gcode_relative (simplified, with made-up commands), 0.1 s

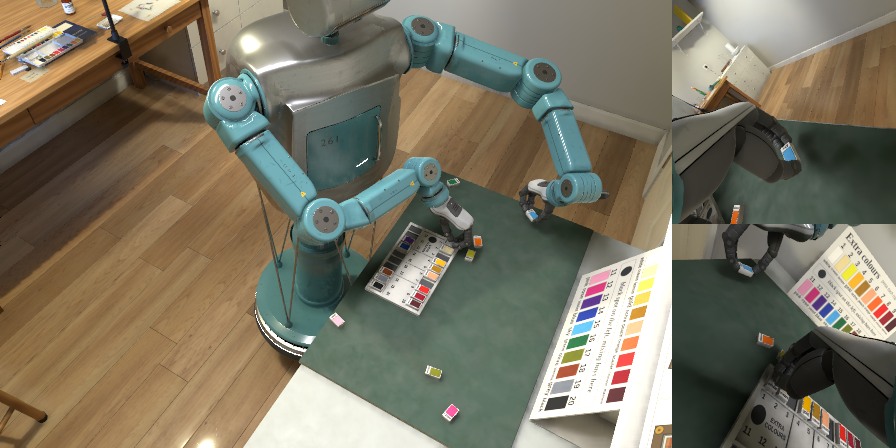R 377 176 40, 0 0 -100, 89 45 0, 0, tips 16 44 121, 21 55 123, 4 58 123. L 426 406 53, 0 0 -100, 98 -20 0, 28, tips 15 -25 124, 21 -68 125, 5 -68 125. Base. Camera 964 -546 1102, -56 35 -75, 53 85 1

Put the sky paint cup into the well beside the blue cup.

T1 G91 G1 X0.0 Y-0.6 Z4.3 A0.0 B0.0 C0.0 S18.8
T1 M100 (thumb) -0.9 -6.1 0.9
T1 M100 (index) 0.0 4.7 0.3
T1 M100 (middle) 0.0 2.7 0.5
T2 G91 G1 X0.0 Y0.0 Z0.0 A0.0 B0.0 C0.0 S12.5
T2 M100 (thumb) 0.0 -1.2 0.0
